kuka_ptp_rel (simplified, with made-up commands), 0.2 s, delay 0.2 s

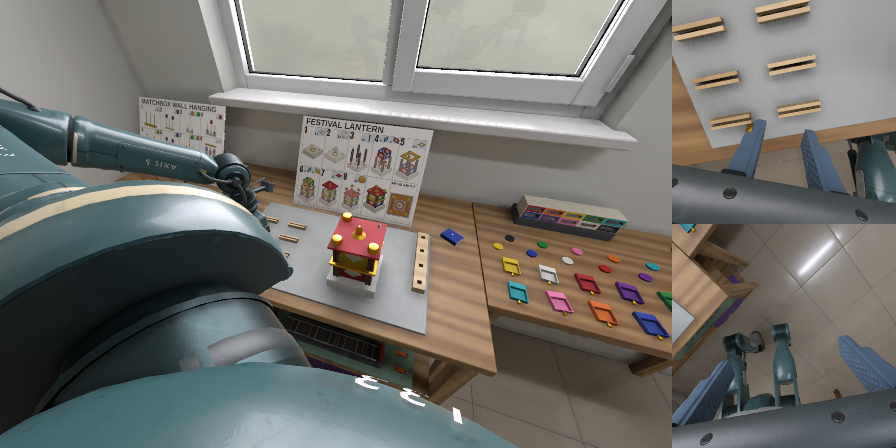R joints 144 48 -113 111 -52 96 -123, 361 -208 382, 0 0 -100, 0 -100 0, 110. L joints 53 119 -83 125 -90 59 13, 202 498 91, 0 0 -100, 11 -99 0, 38. Torso joints 337. Base. Head 48 42. Camera 85 63 531, 49 56 -67, 75 -66 0

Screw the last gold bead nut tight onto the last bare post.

R: PTP_REL {A1 0.03, A2 -0.03, A3 0.02, A4 -0.11, A5 0.05, A6 0.08, A7 -0.05}
L: PTP_REL {A1 0.73, A2 0.80, A3 -3.87, A4 -1.65, A5 0.02, A6 -2.70, A7 10.80}
